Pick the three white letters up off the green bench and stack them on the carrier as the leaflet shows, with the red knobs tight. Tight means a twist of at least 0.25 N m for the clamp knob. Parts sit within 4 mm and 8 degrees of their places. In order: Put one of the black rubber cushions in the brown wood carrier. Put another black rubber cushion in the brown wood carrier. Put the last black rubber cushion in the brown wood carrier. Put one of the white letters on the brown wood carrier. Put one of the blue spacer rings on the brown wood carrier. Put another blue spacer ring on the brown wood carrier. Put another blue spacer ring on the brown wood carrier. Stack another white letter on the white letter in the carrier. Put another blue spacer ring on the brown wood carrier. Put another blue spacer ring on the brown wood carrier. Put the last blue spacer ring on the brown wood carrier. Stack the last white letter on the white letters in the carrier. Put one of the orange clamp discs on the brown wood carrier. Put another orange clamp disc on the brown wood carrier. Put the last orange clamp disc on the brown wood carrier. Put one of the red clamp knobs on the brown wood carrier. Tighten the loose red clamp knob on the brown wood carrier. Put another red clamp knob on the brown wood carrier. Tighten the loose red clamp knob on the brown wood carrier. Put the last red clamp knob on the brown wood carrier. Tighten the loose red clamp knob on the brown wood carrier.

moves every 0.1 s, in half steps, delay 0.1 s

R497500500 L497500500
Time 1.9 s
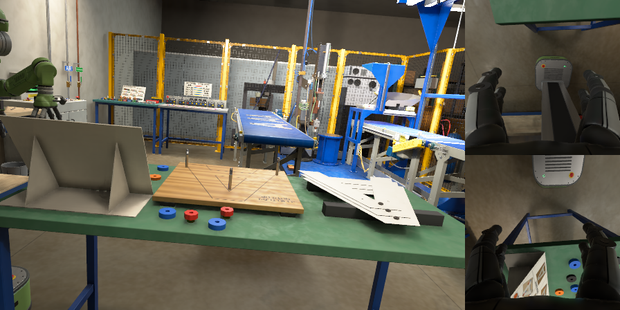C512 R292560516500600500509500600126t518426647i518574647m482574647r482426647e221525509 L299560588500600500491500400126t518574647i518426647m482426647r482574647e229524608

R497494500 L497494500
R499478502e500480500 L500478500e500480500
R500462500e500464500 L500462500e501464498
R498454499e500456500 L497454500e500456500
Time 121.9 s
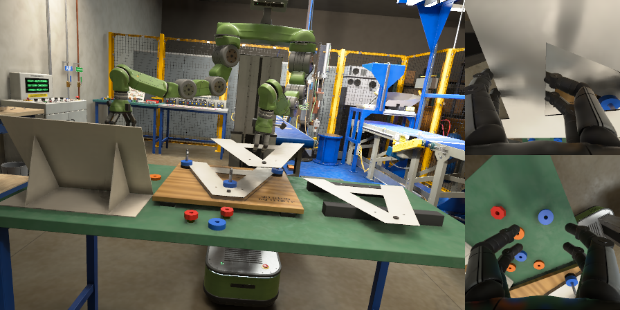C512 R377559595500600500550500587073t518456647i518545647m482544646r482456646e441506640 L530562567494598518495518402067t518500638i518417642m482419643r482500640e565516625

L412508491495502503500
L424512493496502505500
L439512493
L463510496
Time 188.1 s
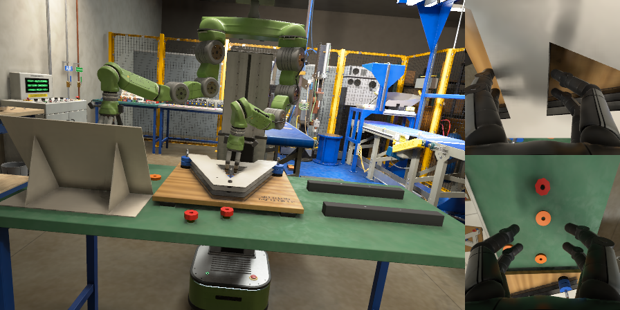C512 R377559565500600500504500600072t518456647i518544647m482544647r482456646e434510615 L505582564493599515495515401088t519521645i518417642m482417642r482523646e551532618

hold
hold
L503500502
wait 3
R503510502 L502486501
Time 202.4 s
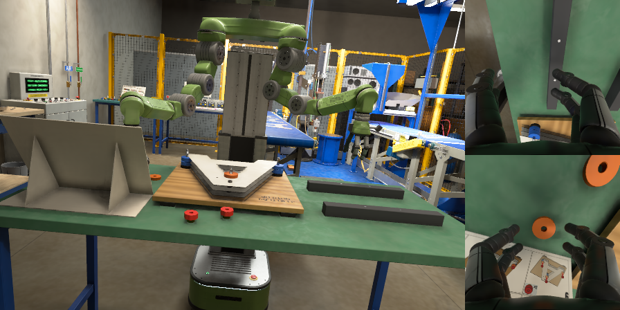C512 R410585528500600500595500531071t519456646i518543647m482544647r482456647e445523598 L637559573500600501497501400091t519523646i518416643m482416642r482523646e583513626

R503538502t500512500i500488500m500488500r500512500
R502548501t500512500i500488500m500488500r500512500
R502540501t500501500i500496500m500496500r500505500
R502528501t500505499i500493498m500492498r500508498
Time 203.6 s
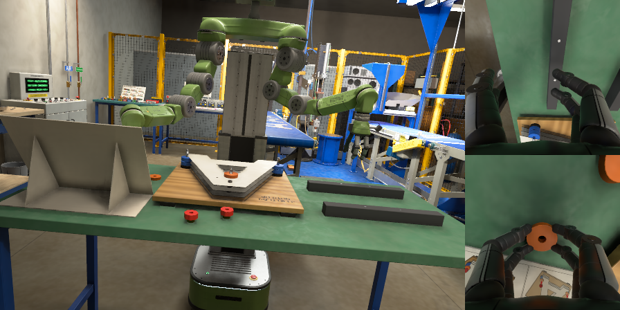C512 R411596528499600500595501531029t519477645i518522645m482521645r482477645e445524597 L637559573500600501497501400091t519523646i518416643m482416642r482523646e583513626

hold
R500488503
R500470503
R506444502
R517426508
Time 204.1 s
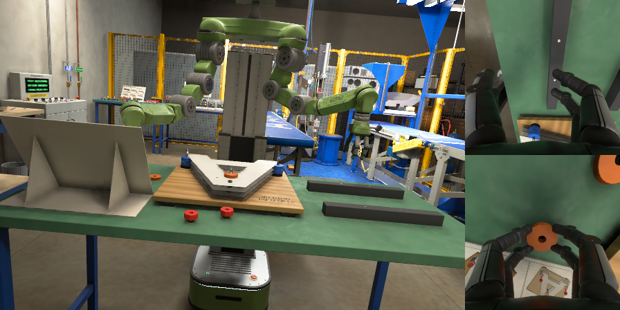C512 R411590528499600500595501531029t519478645i518522645m482521645r482477646e445524598 L636559573500600501497501400091t519523646i518416643m482416642r482523646e583513626

R541420522
R565424531
R581434536
R590442538
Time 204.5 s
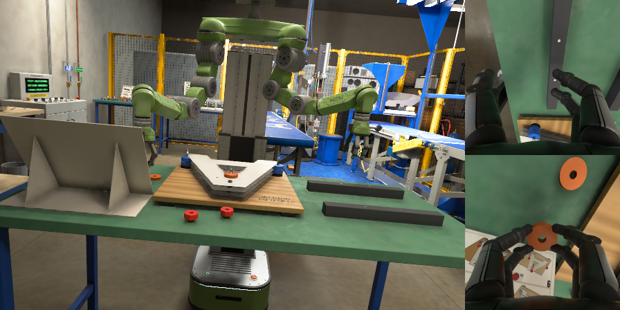C512 R421576533499600499595501531029t519478645i518523645m482521645r482477646e450526603 L636559573501600501497501400091t519523646i518416643m482416642r482523646e583513626

R597454539
R601466537
R604478537
R605486538
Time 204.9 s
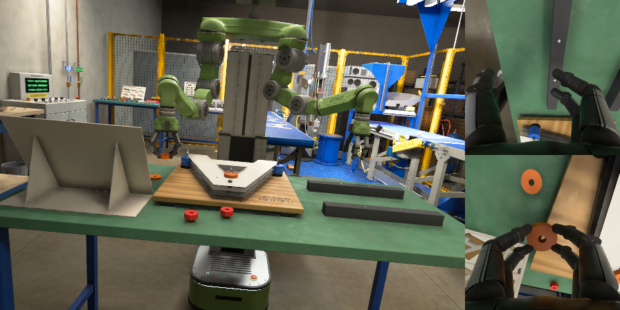C512 R442567541499600499595502531030t520477645i518523645m482522645r482477646e459528612 L637559573500600501497501400091t519523646i518416643m482416642r482523646e583513626

R607492539
R607494539
R610494539
R608494538
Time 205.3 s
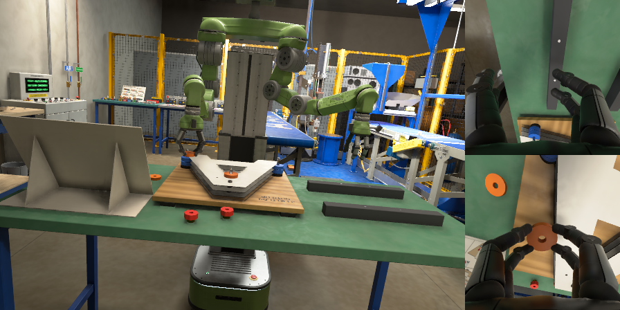C512 R465565549499600499595501531030t520477645i518523645m482522645r482477646e467529621 L637559573500600501497501400091t519523646i518416643m482416642r482523646e583513626

R607496539
R607496539
R607496539
R604496540
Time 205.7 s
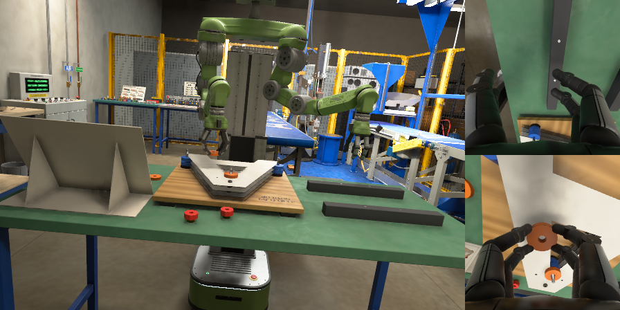C512 R488564558499600499595501531030t520477645i518523645m482522645r482477646e472530628 L637559573500600501497501400091t519523646i518416643m482416642r482523646e583513626

R604494540
R606494541t499509498i501484495m501485495r501517494
R607494539
R607494539
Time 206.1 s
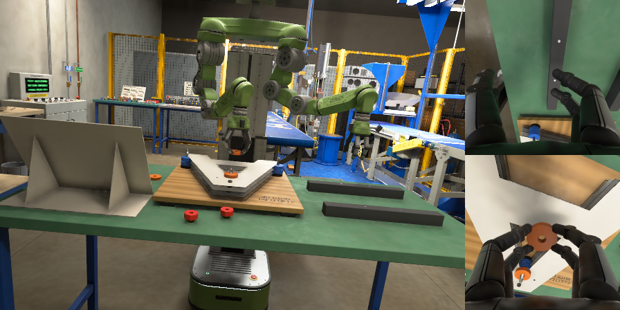C512 R513563567499600500595501531030t520477646i518522645m482522645r482477646e478528629 L637559573500600501497501400091t519523646i518416643m482416642r482523646e583513626

R606496541
R606494541
R607494539i501484495m501486495r501517494
R607494539i501485495m501486495r501516494
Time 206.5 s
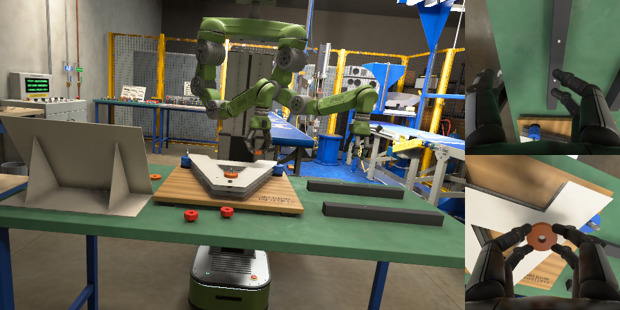C512 R533562574499600500595501531030t520477646i518522645m482522645r482477646e484527628 L637559573500600501497501400091t519523646i518416643m482416642r482523646e583513626

R600496539i501485495m501486496r501516495
R585498535i501485495m501486496r501516495
R560504525i501485495m501487496r501516495
R534512515t498509497i501485495m501487495r501516495
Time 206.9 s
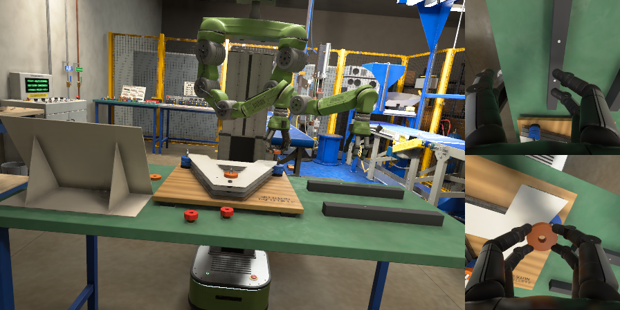C512 R553562582499600500595501531030t520477646i518522645m482522645r482477646e495527625 L637559573500600501497501400091t519523646i518416643m482416642r482523646e583513626

R514508508i501486495m501487495r501516495
Rt499508497i501486495m501487495r501515495
Rt499509497i502485495m502486496r502516495
Ri502484495m502485495r502517494
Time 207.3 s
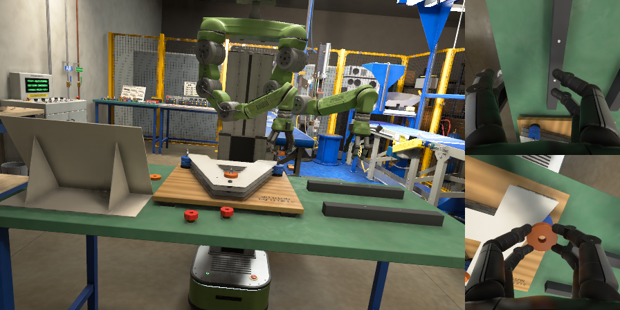C512 R556564583499600500595501531030t519476646i518522645m482522645r482477646e498528625 L637559573500600501497501400091t519523646i518416643m482416642r482523646e583513626

R499502502t499510497i502484495m502485495r502517494
R499512502i502484495m502485495r502517494
R499524502i502484495m502485495r502517494
R499534502i502484495m502485495r502517494e495514503
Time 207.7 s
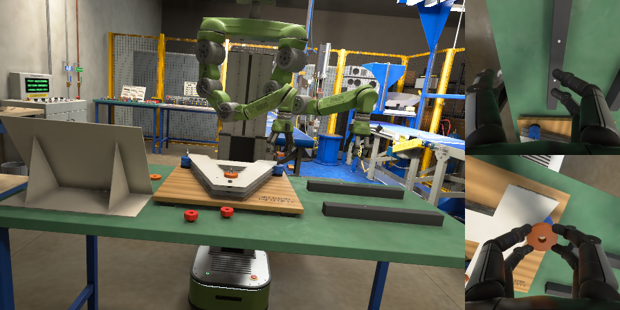C512 R556566583499600500595501531030t519477646i518522645m482522645r482477646e498529625 L637559573500600501497501400091t519523646i518416643m482416642r482523646e583513626

R499538502i502484495m502485495r502517494e492512507
R498538503i502484495m502485495r502517494
R498530503i502484495m502485495r502517494
R499514502i502484494m502485495r502517494
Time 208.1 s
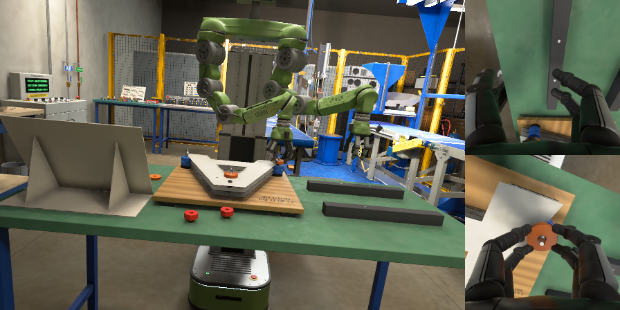C512 R557574583499600500595501531030t519477646i518522645m482522645r482477646e497532626 L637559573500600501497501400091t519523646i518416643m482416642r482523646e583513626

Ri502484494m502485495r502517494
Ri502484494m502485495r502517494
Ri502484495m502485495r502517494
R498500503t499507498i501488496m501489497r501513496 L499498502
Rt500502499i500496499m500496499r500505499 L510498500
Rt500499500i500501500m500501500r500499500 L525496497
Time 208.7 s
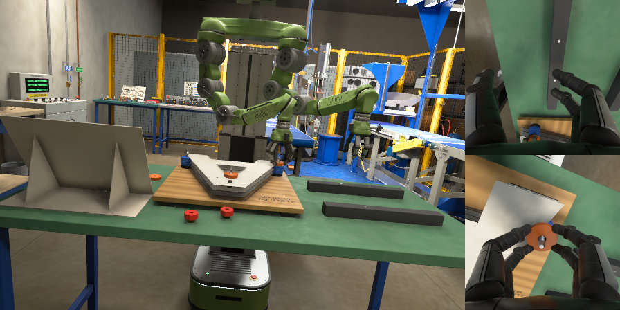C512 R557575583500600500595500531030t519476646i518522645m482522645r482477646e496533626 L637559573500600501497501400091t519523646i518416643m482416642r482523646e583513626

Rt500499500i500501500m500501500r500499500 L549494493
R499498502t500498500i500501500m500502500r500498500 L573494489
R499488502t500497500i500502500m500502500r500498500 L589494484
R499472502t500494500i500506500m500506500r500494500 L601492483497500500500
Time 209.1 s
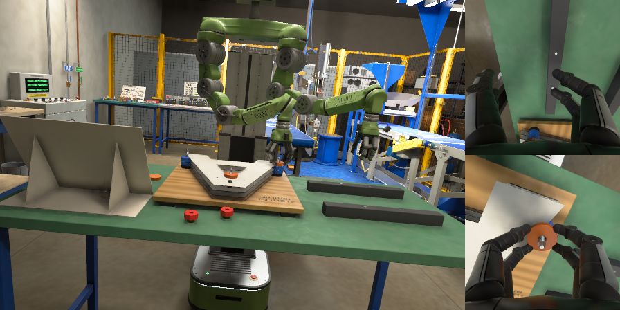C512 R557575583500600500595500531035t519474646i518525646m482525646r482474646e496532626 L650559571500600501497501400091t519523646i518416643m482416642r482523646e595510619

R496454499500498500500t499487500i500514500m500514500r500487500 L602492484
R490442497500496500500t499483501i500518501m500518501r500482501 L602490484
R472450490500490500500t499488501r500486501 L602490484
R451468478500484500500 L602490484
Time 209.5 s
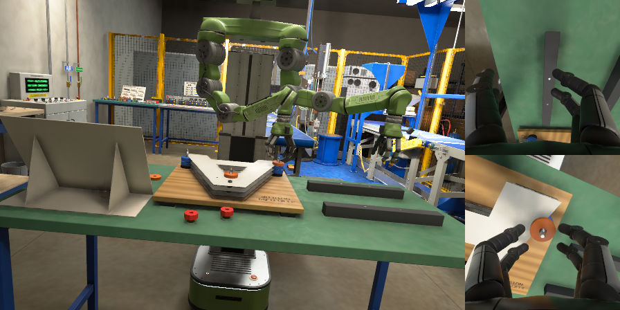C512 R556566582500600500595500533059t519462646i518536646m482536646r482464646e497529625 L669558568498600501497501400091t519523646i518416643m482416642r482523646e608505612

R429484464500476500500 L594494485
R414490454499472502500 L580498487
R405492452500470503500 L552506493
R405492452502468501500 L525510497
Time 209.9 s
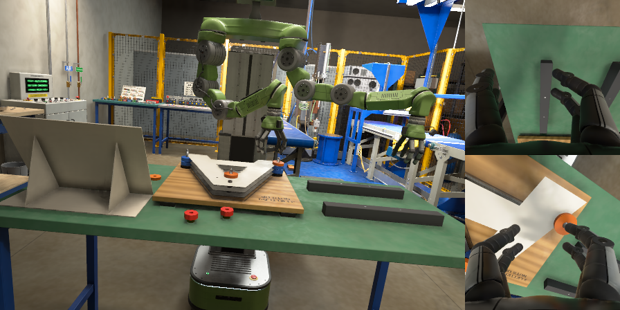C512 R542562575501600499588500548072t518456647i518544647m482544647r482456647e490526625 L690558564498600501497501400091t519523646i518416643m482416642r482523646e625495605

R403494451500468500500 L507508501
R403494451499468502500
R405494452499468502500
R403492451499468502500 L499498502498502499500
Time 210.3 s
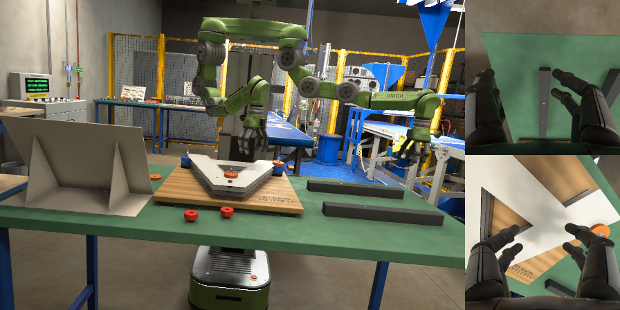C512 R522560564501600500574499567072t518456647i518544647m482544647r482456647e482523625 L693559564499600500497500400091t519523646i518416643m482416642r482523646e628494605

R406492451499470502500
R408494452499470502500
R414494454499472502500
R422496460499476502500
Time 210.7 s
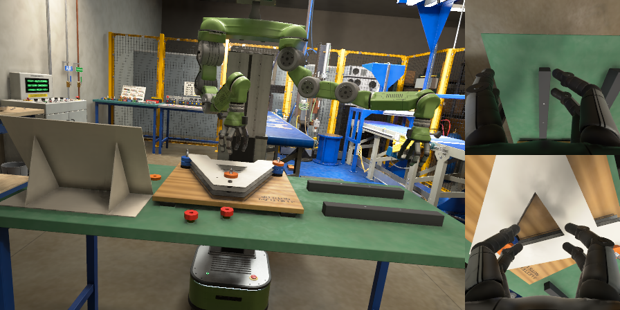C512 R503559552501600500556499583072t518456647i518544647m482544647r482456647e477520622 L694559564500600500496500400091t519523646i518416643m482416642r482523646e628494605

R444500474499484502500
R466502485499492502500
R484502495
hold
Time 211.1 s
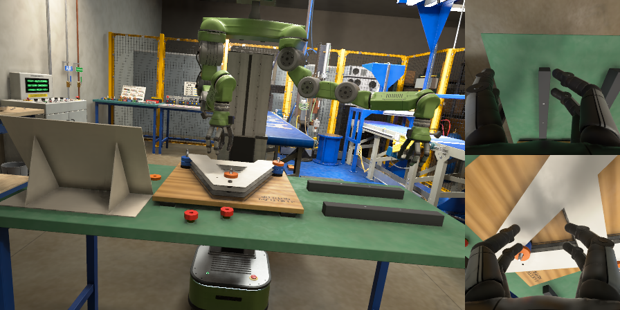C512 R490559545501600501545499589072t518456647i518544647m482544647r482456647e474518618 L694559563500600500496500400091t519523646i518416643m482416642r482523646e628494605

hold
hold
hold
hold
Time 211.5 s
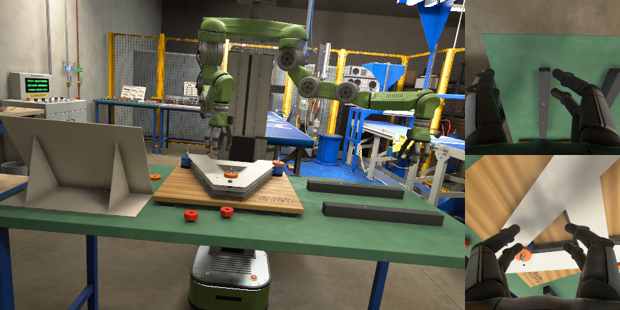C512 R490559545501600500545500589072t518456647i518544647m482544647r482456647e474518618 L694559564500600500496500400091t519523646i518416643m482416642r482523646e628494605

L495496503
hold
hold
hold
B499497500
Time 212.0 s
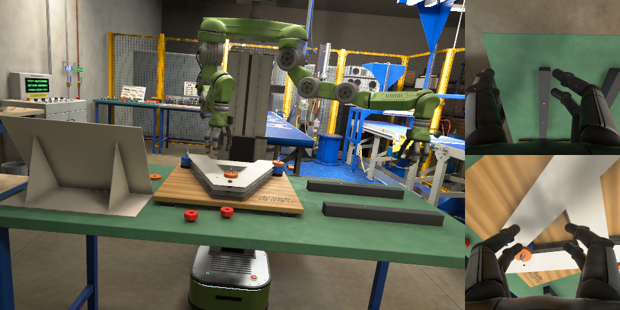C512 R490559545500600500545500589072t518456647i518544647m482544647r482456647e474518618 L693559564500600500496500400091t519523646i518416643m482416642r482523646e628494605

B497489500
B495477501
B493464501
B491453501
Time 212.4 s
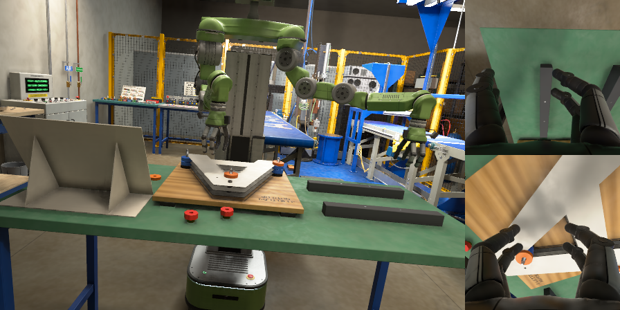C512 R485559546500600500545500589072t518456647i518544647m482544647r482456647e469518619 L689560565499600500497500400091t519523646i518416643m482416642r482523646e623494606

R486500504 B489446501
L489492504 B487440501
B486438501
B486437501
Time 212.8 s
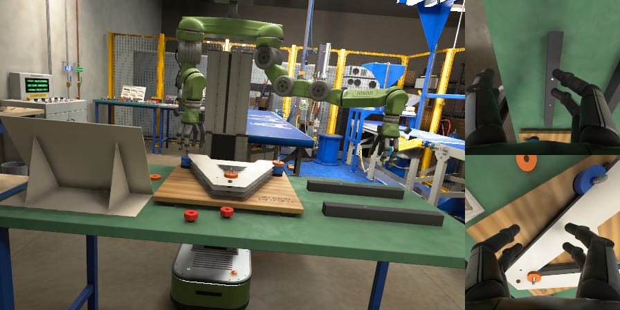C512 R459559553501600500545499589072t518456647i518544647m482544647r482456647e447518624 L663559572500600500497500400091t519523646i518416643m482416642r482523646e600495612

B487440501
B489445501
B490452501
B492461501
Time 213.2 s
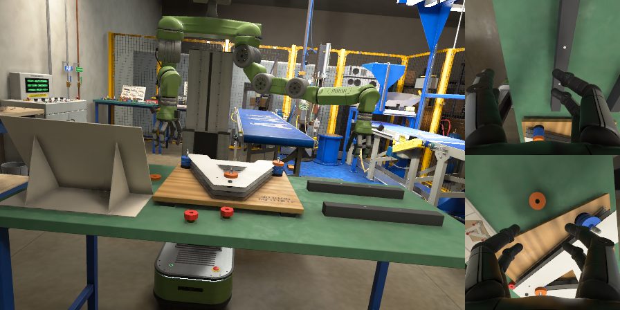C512 R435559559501600500545500589072t518456647i518544647m482544647r482456647e422518630 L638559579500600500497500400091t519523646i518416643m482416642r482523646e576494619

B494472501
B497484500
hold
hold
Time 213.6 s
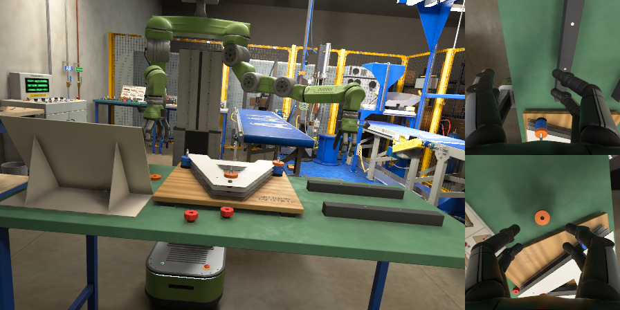C512 R424559561501600500545499590072t518456647i518544647m482544647r482456647e409518633 L627558582500600500497500400091t519523646i518416643m482416642r482523646e563494622

hold
hold
hold
hold
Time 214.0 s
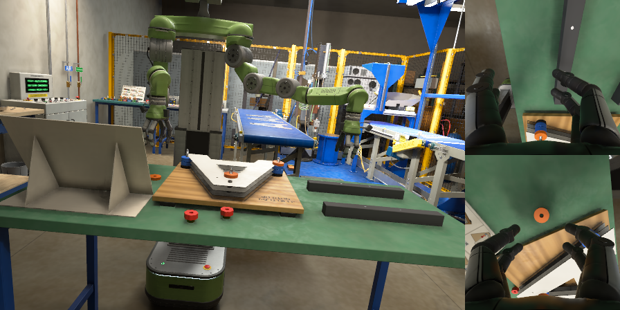C512 R426559561500600500545500590072t518456647i518544647m482544647r482456647e409518633 L629560581499600500497500400091t519523646i518416643m482416642r482523646e563494622

hold
hold
hold
hold
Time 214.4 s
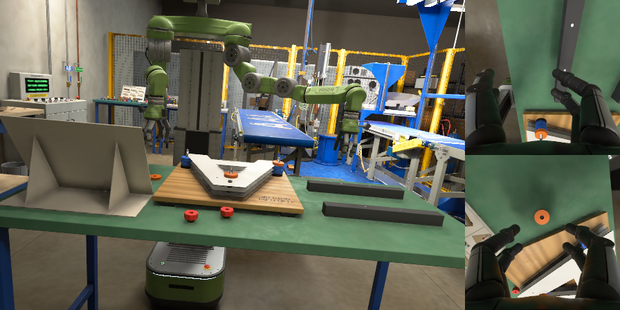C512 R425559561501600500545500589072t518456647i518544647m482544647r482456647e409518633 L628559581500600500497500400091t519523646i518416643m482416642r482523646e562494622

R499512502
R498528503
R498552503
R499574502
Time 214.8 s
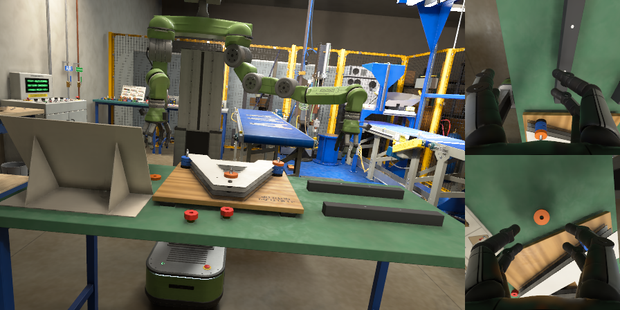C512 R425565561500600500545499590072t518456647i518544647m482544647r482456647e409522634 L629559581500600500497500400091t519523646i518416643m482416642r482523646e562494622

R502586501
R504582501499500502500
R503562502
R500538503
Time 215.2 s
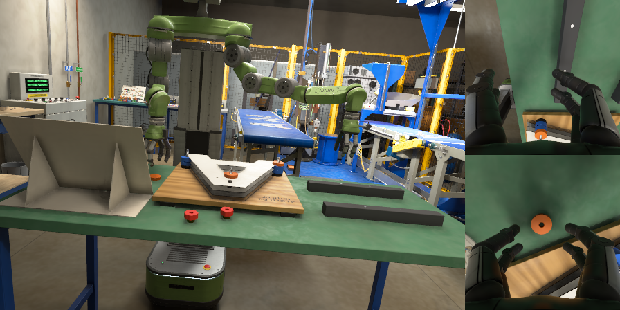C512 R426581561500600501544499590072t518456647i518544647m482544647r482456647e409528635 L628559581500600500497500400091t519523646i518416643m482416642r482523646e562494622

R499516502
hold
R498500503
hold
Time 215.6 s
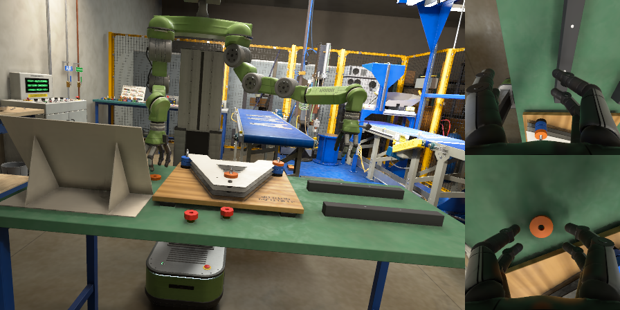C512 R426585561500600500544500590072t518456647i518544647m482544647r482456647e409530635 L629559581500600500497500400091t519523646i518416643m482416642r482523646e562494622

Rt500502500i500497500m500497500r500502500
R497508500t500508500i500492500m500492500r500508500
R494522501t500512500i500488500m500488500r500512500
R493538502t500512500i500488500m500488500r500512500
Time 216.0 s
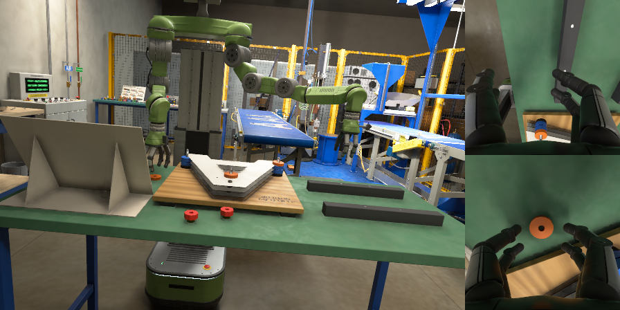C512 R426586560500600500545500590063t518461647i518540647m482539647r482460647e409530636 L629559581500600500497500400091t519523646i518416643m482416642r482523646e562494622

R493548502t500512500i500488500m500488500r500512500
R496542502t500502500i500498500m500498500r500502500
R498530503t500506498i500492498m500492498r500508498
R499514502t500503500i500497500m500498500r500503500
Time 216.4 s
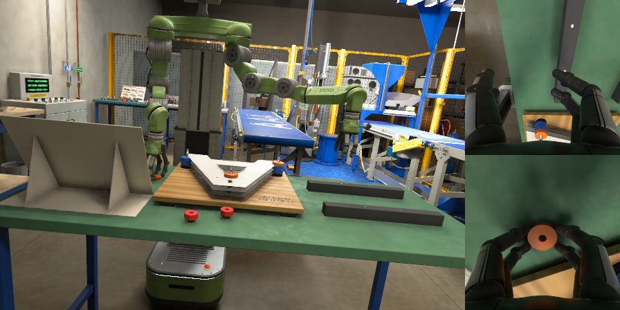C512 R425596560500600500545500590041t518472647i518529646m482528646r482471646e408533636 L628559581500600500497500400091t519523646i518416643m482416642r482523646e562494622

Rt500505500i500495500m500496500r500505500
Rt500501500i500498500m500499500r500502500
Rt500505498i500491498m500491498r500509498
Rt500510496i500483495m500484495r500517495
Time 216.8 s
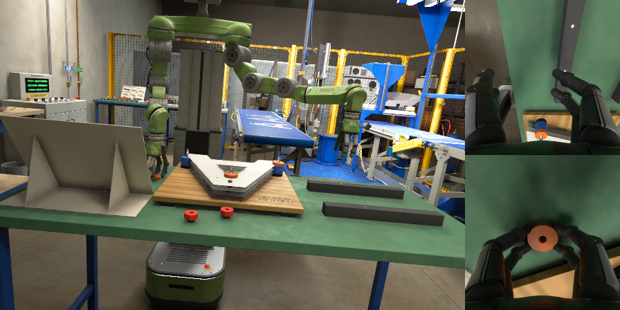C512 R425596560500600500545500589035t518475647i518526646m482526646r482472646e408533636 L629559581500600500497500400091t519523646i518416643m482416642r482523646e562494622

Rt500512496i500481494m500481494r500520494
Ri500484495m500483495r500517495
hold
hold
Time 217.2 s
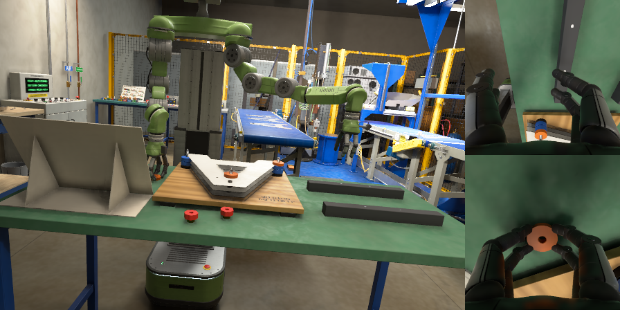C512 R425596560500600500545500590029t519477645i518522645m482523645r482476645e408533636 L629559581500600500497500400091t519523646i518416643m482416642r482523646e562494622

R498490503m500485495
R499474504
R502448504
R508432512
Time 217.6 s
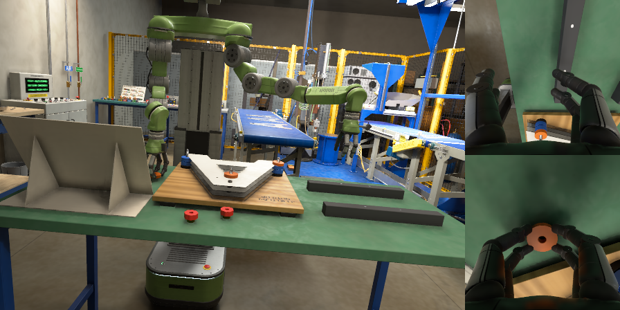C512 R425592560500600500545500590028t519477646i518522645m482523645r482477645e408532636 L628559581500600500497500400091t519523646i518416643m482416642r482523646e562494622

R526424526
R543422539
R553424545
R560428550501500498500
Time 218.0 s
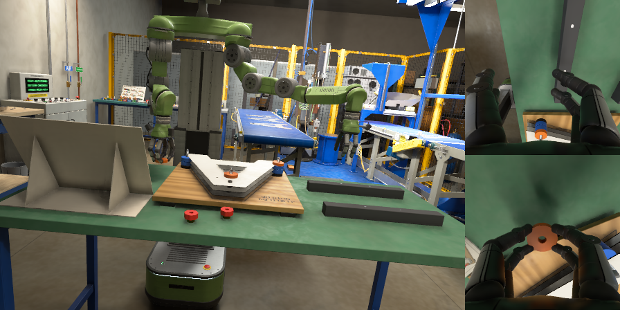C512 R434574568500600499545501590028t519478646i518522645m482523645r482477645e410528640 L629559581500600500497500400091t519523646i518416643m482416642r482523646e563494622

R563436556
R567446561
R567464561
R560482556
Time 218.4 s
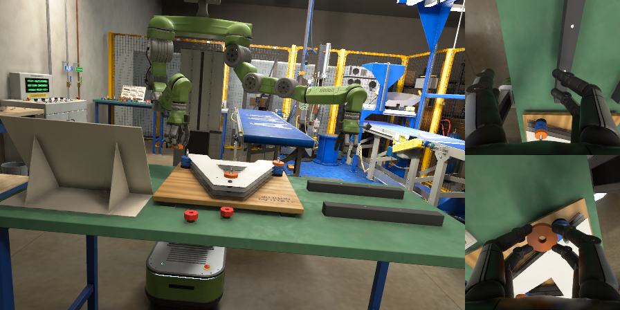C512 R448563580500600499545501590029t519478646i518522645m482523645r482476645e412524645 L629559581500600500497500400091t519523646i518416643m482416642r482523646e562494622

R543500539e504488514 Le501500498
R524510524
R508508512
L496498502
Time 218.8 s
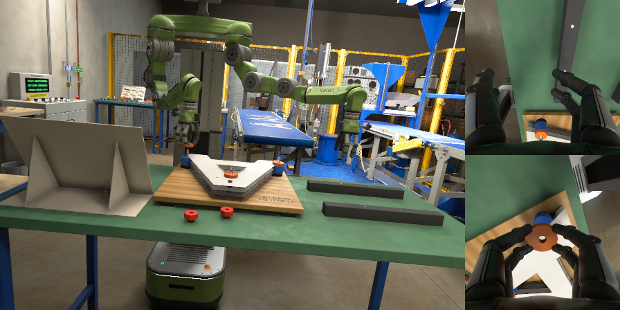C512 R454564586500600500545500590029t519478645i518522645m482523645r482476645e413523647 L629559581500600500497500400091t519523646i518416643m482416642r482523646e562494622

hold
hold
R499512502
R499526502
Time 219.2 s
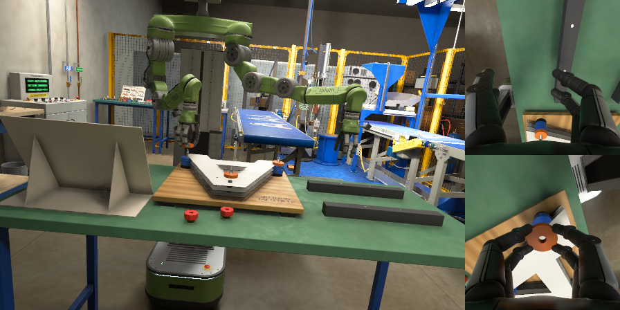C512 R454564586500600500545500590029t519478645i518522645m482523645r482476645e412523647 L628559581500600500497500400091t519523646i518416643m482416642r482523646e562495622

R499534502
R499536502
R498536503
R498530503
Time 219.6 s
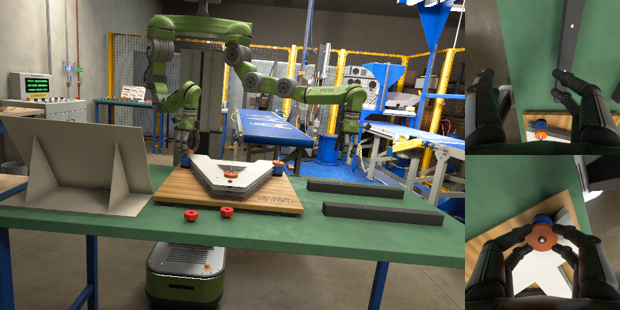C512 R455572586500600500545500590029t519478645i518522645m482523645r482476645e412527648 L628559581500600500497500400091t519523646i518416643m482416642r482523646e562495622

R498516503
hold
hold
R499500502t499507498i501489497m501488497r501512497
Rt500503499i500496499m500496499r500504499
